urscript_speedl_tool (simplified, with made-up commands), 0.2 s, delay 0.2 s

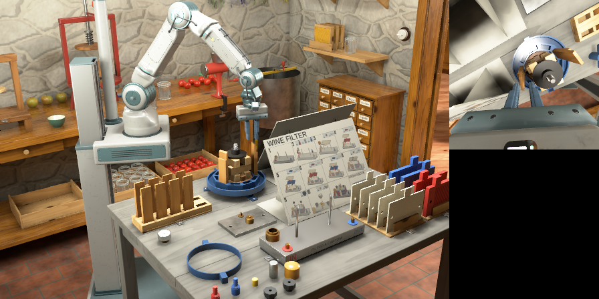R 88 677 1840, 1 100 0, -98 1 -18, 20. Base. Camera 882, -1 37 93, 100 2 0

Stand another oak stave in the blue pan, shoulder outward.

speedl(in_tool([0.150, 0.185, -0.014, -0.03, 0.02, 0.98]), a=5)
rq_move(195)
set_base([0.000, 0.000, 0.00])
